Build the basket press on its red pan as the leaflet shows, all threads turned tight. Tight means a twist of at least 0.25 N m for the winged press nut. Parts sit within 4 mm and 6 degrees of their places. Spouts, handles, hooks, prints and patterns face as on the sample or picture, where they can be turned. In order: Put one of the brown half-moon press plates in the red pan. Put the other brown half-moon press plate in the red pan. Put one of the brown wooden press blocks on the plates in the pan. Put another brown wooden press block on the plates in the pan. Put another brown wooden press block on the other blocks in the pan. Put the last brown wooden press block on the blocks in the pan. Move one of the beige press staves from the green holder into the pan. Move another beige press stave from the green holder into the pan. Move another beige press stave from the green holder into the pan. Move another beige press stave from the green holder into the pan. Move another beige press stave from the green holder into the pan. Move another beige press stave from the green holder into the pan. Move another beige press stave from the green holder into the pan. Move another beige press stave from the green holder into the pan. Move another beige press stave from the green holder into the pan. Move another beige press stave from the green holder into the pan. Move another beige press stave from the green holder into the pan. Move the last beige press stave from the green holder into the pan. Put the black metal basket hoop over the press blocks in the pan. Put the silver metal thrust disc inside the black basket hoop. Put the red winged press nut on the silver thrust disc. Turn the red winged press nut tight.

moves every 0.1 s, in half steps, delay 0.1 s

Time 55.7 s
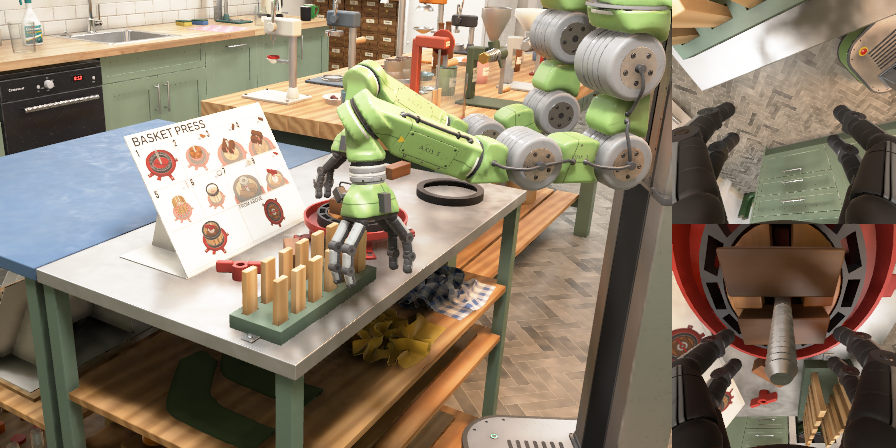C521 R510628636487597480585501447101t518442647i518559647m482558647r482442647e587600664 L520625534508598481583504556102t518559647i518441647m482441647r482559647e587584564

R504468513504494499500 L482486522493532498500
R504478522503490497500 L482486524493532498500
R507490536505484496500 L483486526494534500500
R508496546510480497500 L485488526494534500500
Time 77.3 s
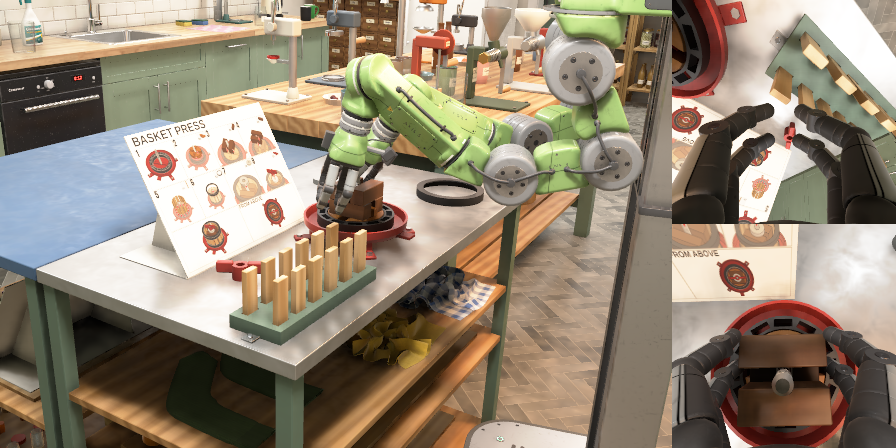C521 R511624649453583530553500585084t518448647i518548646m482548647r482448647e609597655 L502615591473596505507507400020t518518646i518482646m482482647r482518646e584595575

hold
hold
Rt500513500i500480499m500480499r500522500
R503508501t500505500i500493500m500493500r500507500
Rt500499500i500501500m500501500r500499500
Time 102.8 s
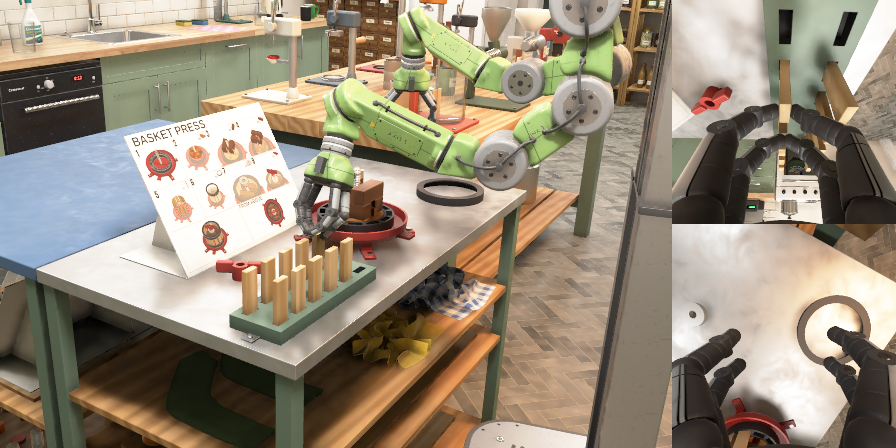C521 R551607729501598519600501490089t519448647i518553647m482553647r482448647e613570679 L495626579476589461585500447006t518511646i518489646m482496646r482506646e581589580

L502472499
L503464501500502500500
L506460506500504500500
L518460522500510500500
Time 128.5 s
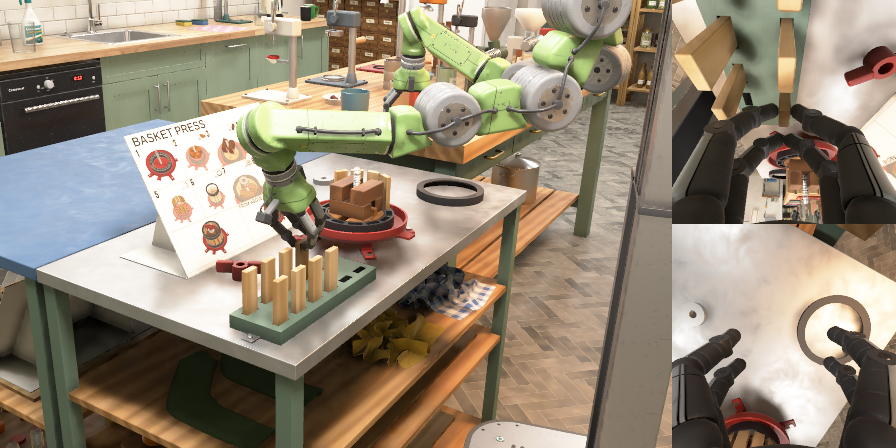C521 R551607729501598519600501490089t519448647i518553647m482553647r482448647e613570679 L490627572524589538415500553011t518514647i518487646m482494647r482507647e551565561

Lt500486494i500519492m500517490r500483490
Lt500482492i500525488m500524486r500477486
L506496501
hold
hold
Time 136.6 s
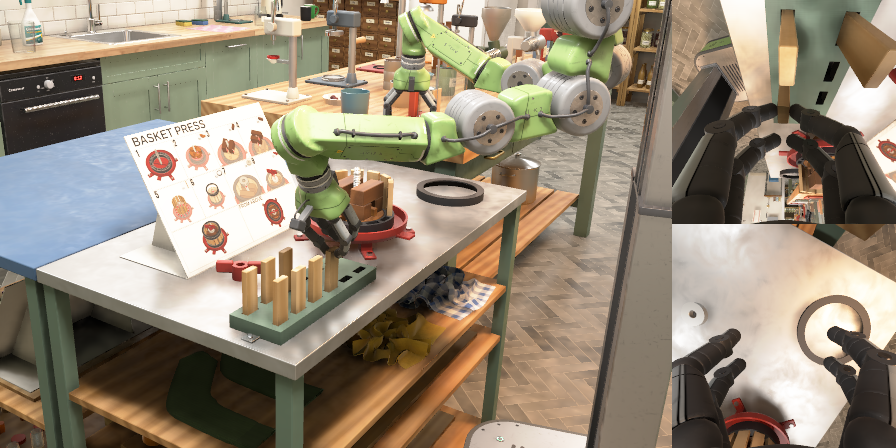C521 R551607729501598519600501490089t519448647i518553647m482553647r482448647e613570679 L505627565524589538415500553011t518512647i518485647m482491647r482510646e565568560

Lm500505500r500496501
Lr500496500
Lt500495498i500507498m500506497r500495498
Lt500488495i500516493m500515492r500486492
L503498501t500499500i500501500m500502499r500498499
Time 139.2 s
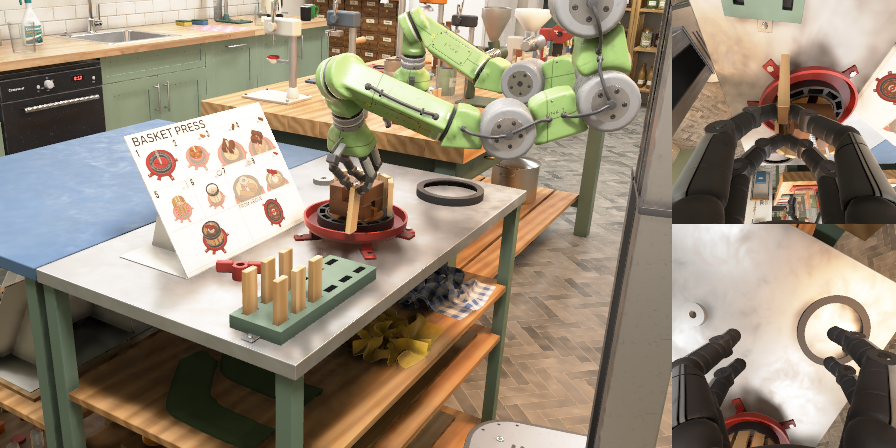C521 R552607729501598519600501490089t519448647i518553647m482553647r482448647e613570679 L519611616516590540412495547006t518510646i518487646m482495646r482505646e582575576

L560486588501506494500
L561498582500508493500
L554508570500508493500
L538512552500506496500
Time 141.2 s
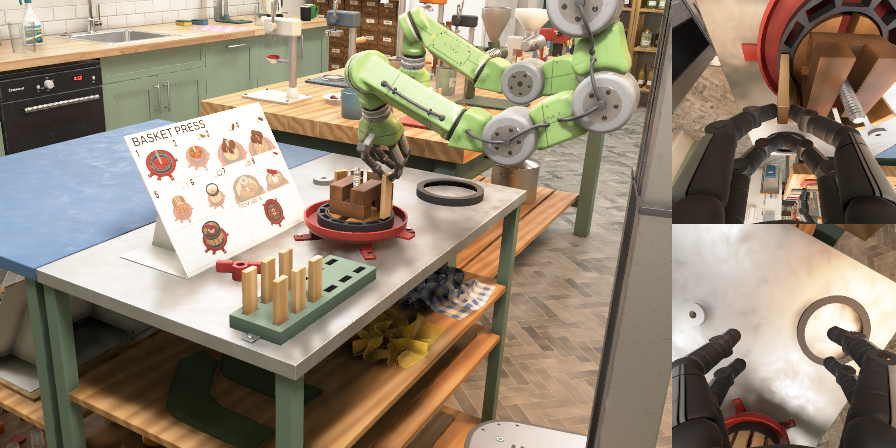C521 R552607730501598519600501490089t519448647i518553647m482553647r482448647e613570679 L534614638525589538415501552006t518510646i518487646m482495646r482505646e585579582

L502516499
L501522497
L502524499
L502520499
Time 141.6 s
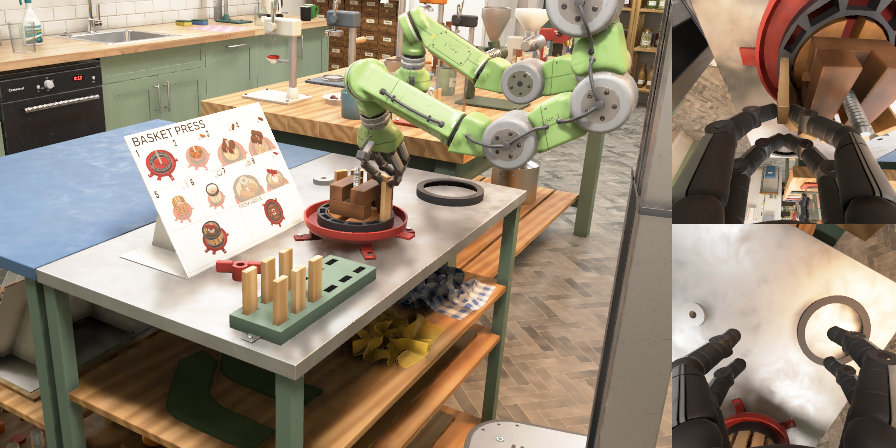C521 R552607730501598519600501490089t519448647i518553647m482553647r482448647e613570679 L533618639525589538415501552006t518510646i518487646m482495646r482505646e585581581

hold
hold
hold
L503502498t500488494i500518492m500519490r500481490
Lt500496498i500506498m500507497r500493497
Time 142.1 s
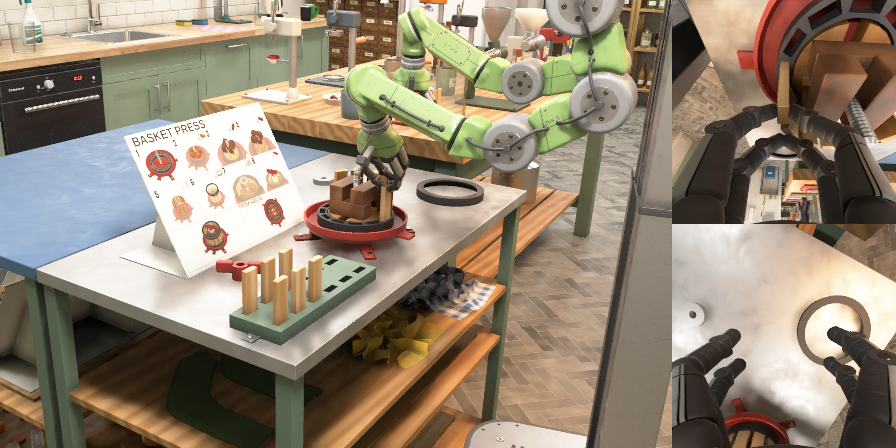C521 R551607730501598519600501490089t519448647i518553647m482553647r482448647e613570679 L534619639524589538415501552006t518510646i518487646m482495646r482505646e586582581

Lt500501500i500499500m500499500r500501500
L502498496t500501500i500499500m500499500r500501500
L501484497t500502500i500498500m500499500r500502500
L498468494t500502500i500498500m500498500r500502500
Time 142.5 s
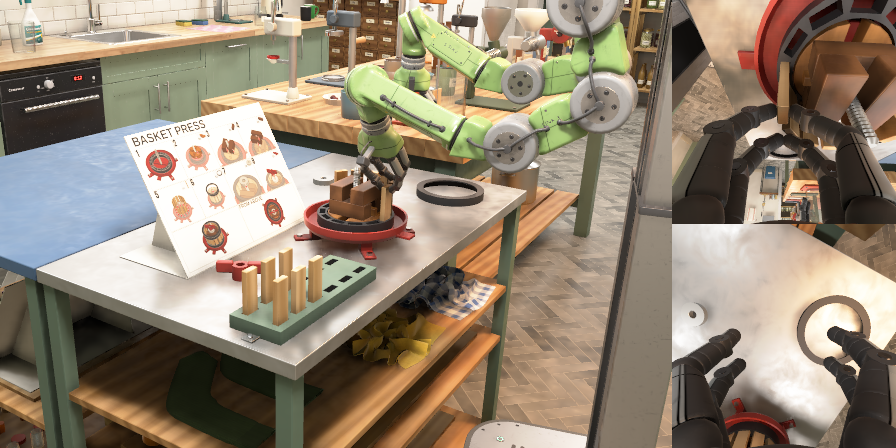C521 R552607730501598519600501490089t519448647i518553647m482553647r482448647e613570679 L534619638525589538415501552011t518512646i518485646m482493647r482507647e586581581

L488462481t500506500i500495500m500494500r500507500
L476470466i500494500m500490500r500510500
L458484444i500497500m500491500
L444496426501498502500i500500501
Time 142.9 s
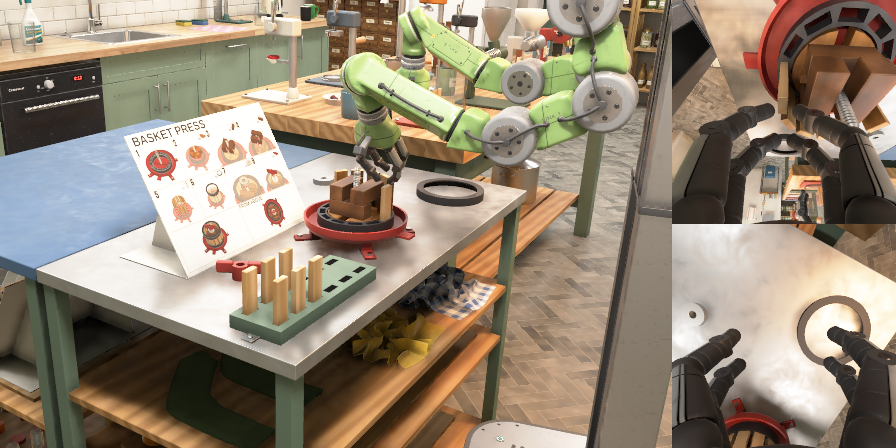C521 R552607730501598519600501490089t519448647i518553647m482553647r482448647e613570679 L531613635524589539415501552020t518517646i518481646m482488647r482513647e584578581

L441504417i500502500
L441506414
L442506411
L442506411
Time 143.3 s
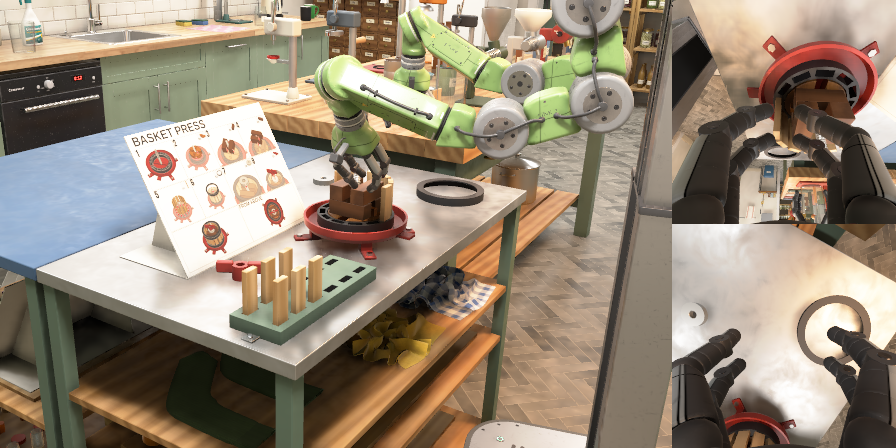C521 R551607729501598519600501490089t519448647i518553647m482553647r482448647e613570679 L517614615524589540414500551021t518518646i518482647m482483647r482518647e575572576

L443504410
L445504409499502503500
L448504410
L447504408
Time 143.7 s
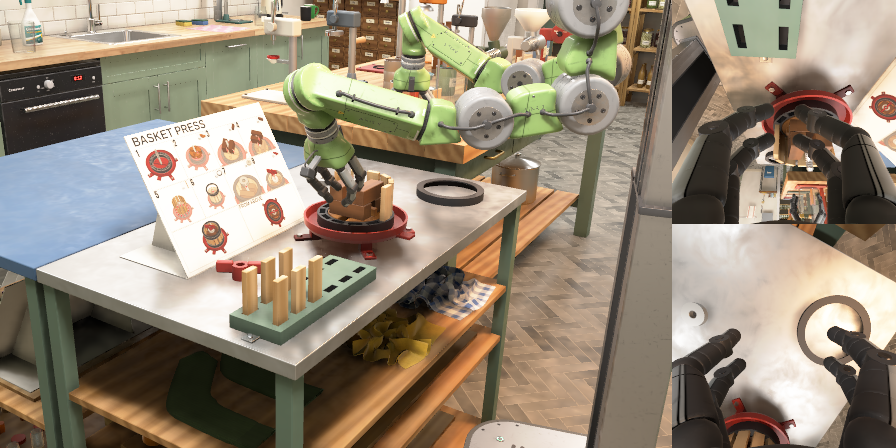C521 R551607729501598519600501490089t519448647i518553647m482553647r482448647e613570679 L504615596524589540415500552020t518518646i518482646m482482647r482518647e565567570

L447504408
L448508410
L451512411498502501500
L453514414
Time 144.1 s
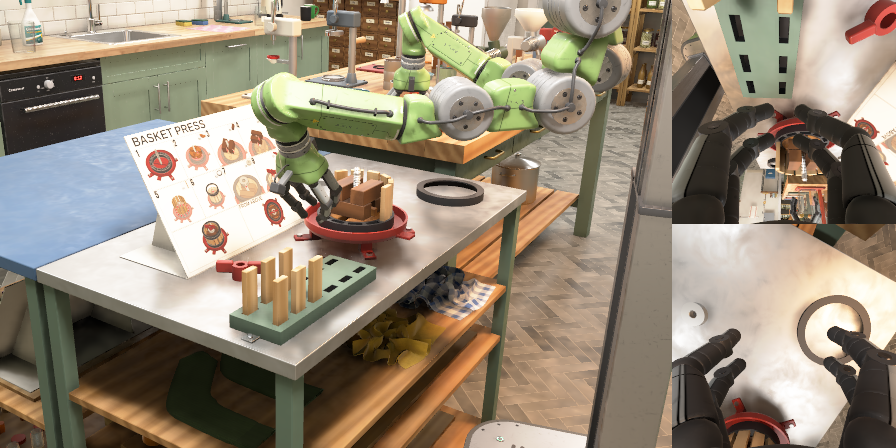C521 R551607729501598519600501490089t519448647i518553647m482553647r482448647e613570679 L492617577524588540415500552020t518518646i518482646m482482647r482518647e552561562

L461522430
L472530452497500502500
L488532477
L498530494t500498500i500503500m500504500r500497500
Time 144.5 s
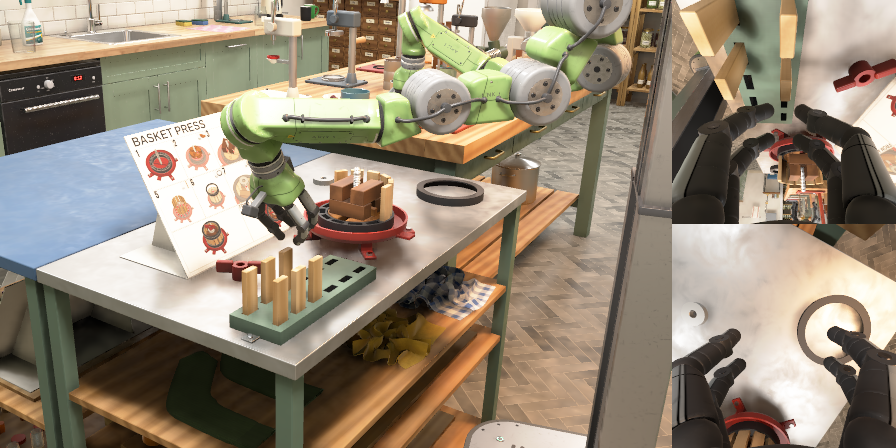C521 R551607729501598519600501490089t519448647i518553647m482553647r482448647e613570679 L485622563525589539415500553020t518518646i518482646m482482647r482518647e544559556

L503522501t500496500i500505500m500506500r500495500
L503512501t500496500r500495500
Lt500496500i500505500m500506500r500494500
Lt500496500i500505500m500506500r500494500
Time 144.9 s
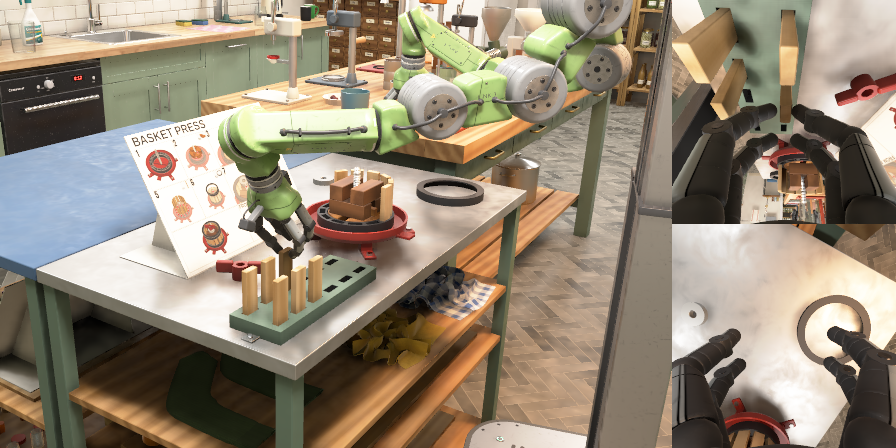C521 R551607729501598519600501490089t519448647i518553647m482553647r482448647e613570679 L484626562524589538415500553013t518515646i518486647m482487647r482514647e544561556

Lt500496500i500505500m500506500r500494500
Lt500501500i500500499m500506500r500494500
Lt500499499i500503499m500502499r500498499
Lt500492497i500512495m500510495r500491495
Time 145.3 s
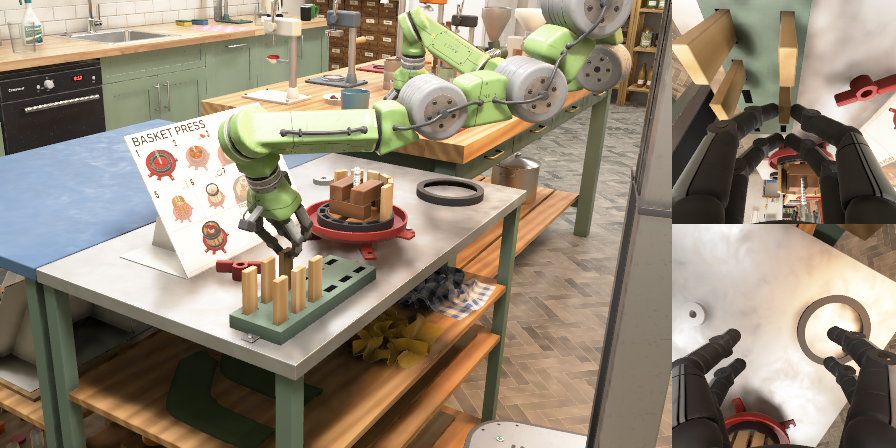C521 R551607729501598519600501490089t519448647i518553647m482553647r482448647e613570679 L484626562524589538415500553010t518513647i518487647m482494647r482508647e544561556

Lt500485494i500520491m500518490r500482490
Lt500482491i500525487m500523486r500477487
Lt500483492
hold
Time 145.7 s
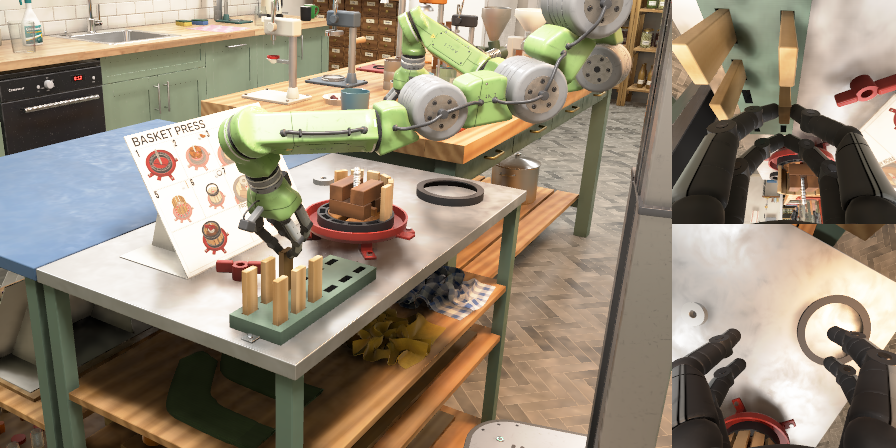C521 R551607729501598519600501490089t519448647i518553647m482553647r482448647e613570679 L484627563524589538415500553006t518511646i518489646m482496646r482506645e544561556

L504498502i500525487
L505496504
hold
hold
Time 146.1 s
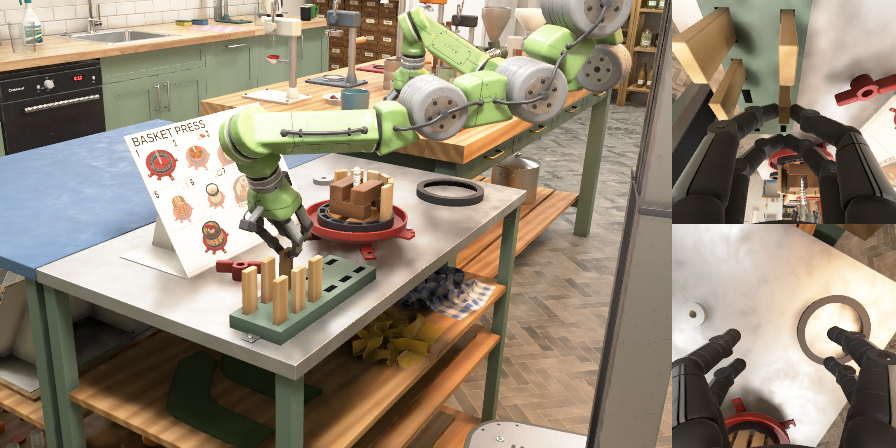C521 R551607729501598519600501490089t519448647i518553647m482553647r482448647e613570679 L485626563524589538415500553006t518511646i518489646m482496645r482506645e544561556

hold
L503484501
L503470501
L502460503
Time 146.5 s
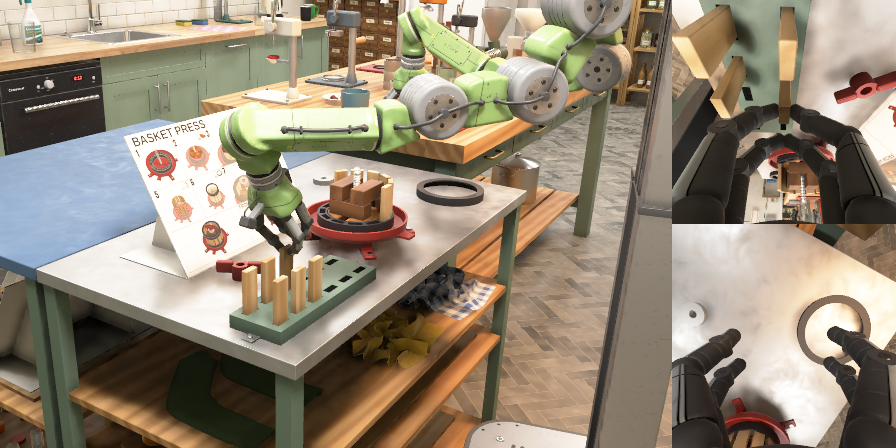C521 R551607729501598519600501490089t519448647i518553647m482553647r482448647e613570679 L485624563524589538415500553006t518511646i518489646m482496645r482506645e545560557

L504458510
L507460533
L509464563
L511468588
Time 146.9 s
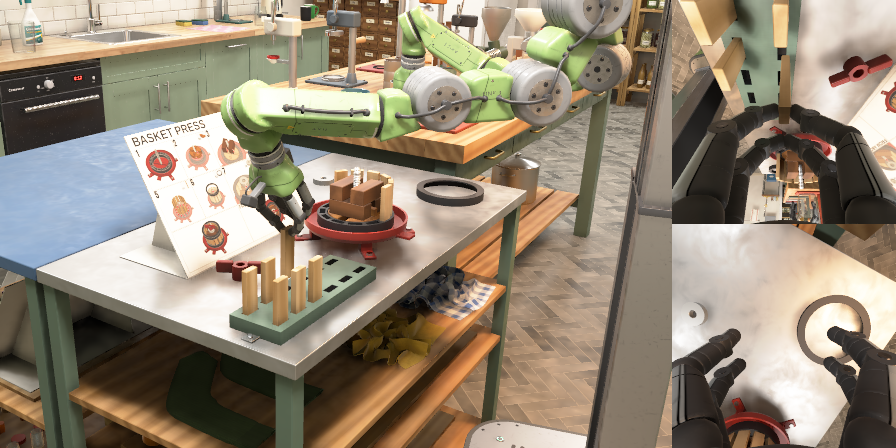C521 R551607729501598519600501490089t519448647i518553647m482553647r482448647e613570679 L485615570524589538415500553006t518511646i518489646m482496645r482506645e547558560

L513474603
L515480611
L516482611
L517484610
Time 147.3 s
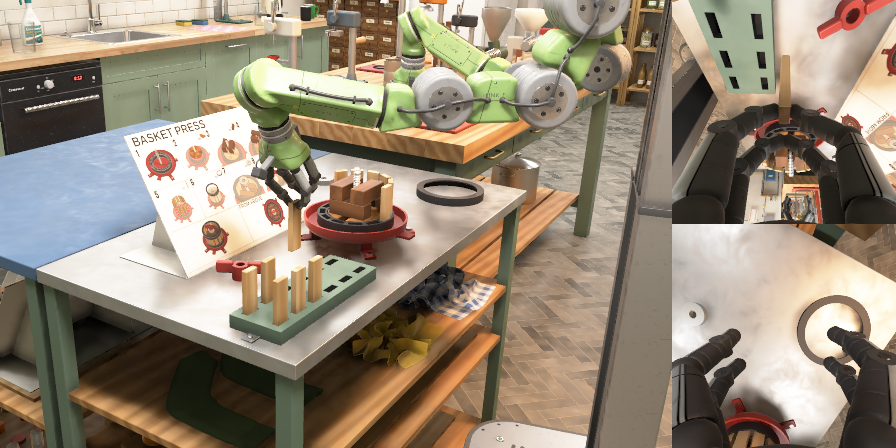C521 R551607729501598519600501490089t519448647i518553647m482553647r482448647e613570679 L488611593524589538415500553006t518511646i518489646m482496645r482506645e550560570

L517486610
L517488610
L517488610
L519490609e504508545
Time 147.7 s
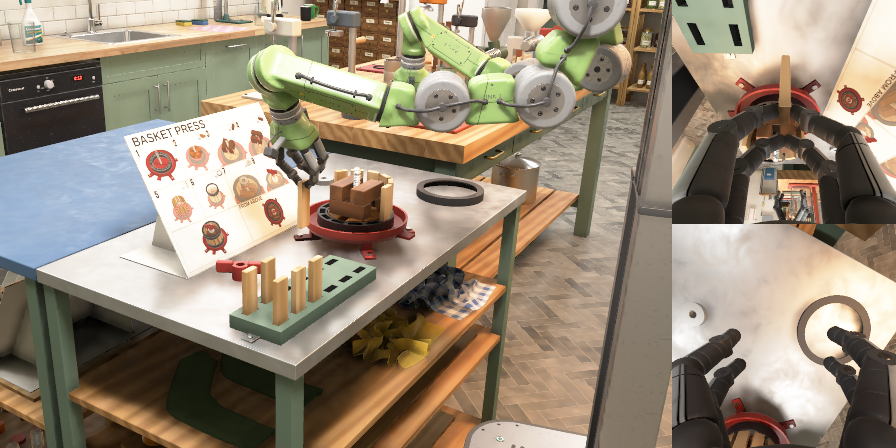C521 R551607729501598519600501490089t519448647i518553647m482553647r482448647e613570679 L490609614524589538415500553006t518511646i518489646m482496645r482506645e551563578

L522492609e504504545
L523494608
L525496607
L532504603
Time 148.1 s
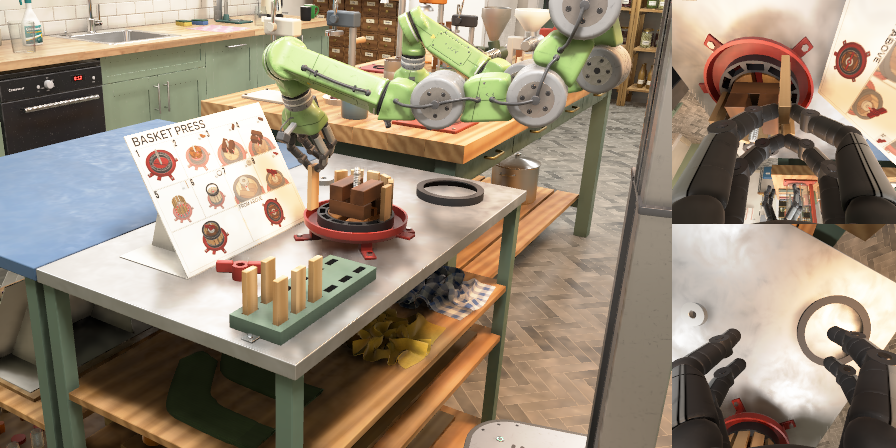C521 R551607730501598519600501491089t519448647i518553647m482553647r482448647e613571679 L495608641524589538415501553006t518511646i518489646m482496645r482506645e552564591

L536512595
L533518571
L525516548
L514510522
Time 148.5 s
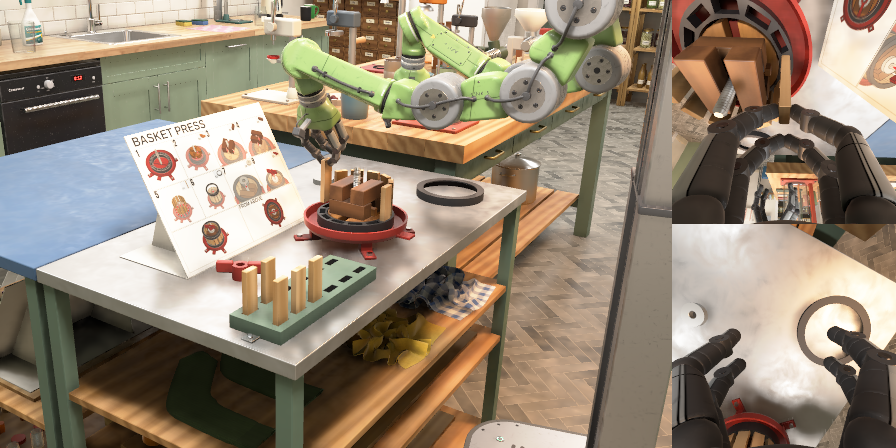C521 R552607730501598519600501490089t519448647i518553647m482553647r482448647e613571679 L502611658524589538415500553006t518511646i518489646m482496645r482506645e555567598

hold
hold
L502498496
hold
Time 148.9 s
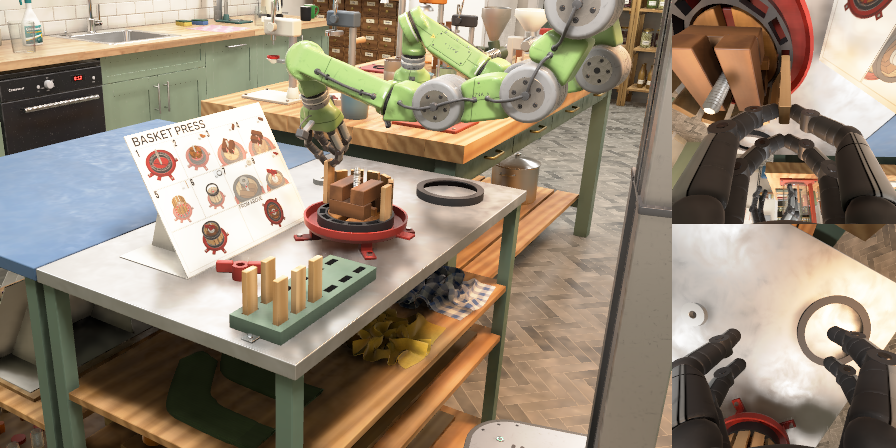C521 R551607730501598519600501490089t519448647i518553647m482553647r482448647e613571679 L502612659524589538415500553006t518511646i518489646m482496645r482506645e555568599

L500500496
L498504494
L500504496499500498500
hold
